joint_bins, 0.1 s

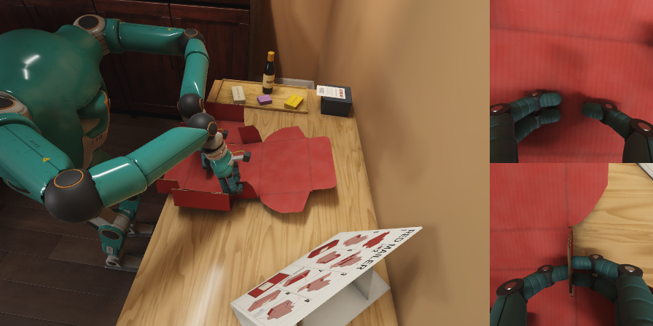R joints 106 62 -77 99 -108 73 -26, 614 -171 844, 37 0 -93, 1 -100 1, 0, tips 0 -9 129, 12 7 131, -12 6 130. L joints 109 35 -82 96 -107 78 -1, 514 -34 786, 23 -5 -97, 1 -100 5, 25, tips 0 22 129, 12 -20 131, -12 -21 130. Torso joints 383. Base. Camera 660 -677 1499, -4 68 -73, 100 8 3

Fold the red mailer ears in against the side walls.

125 132 127 141 115 126 138 0 128 128 128 128 128 128 128 128 128 128 128 128 128 128 128 128 63 128 128 128 128 128 128 128 128 128 128 128 128 128
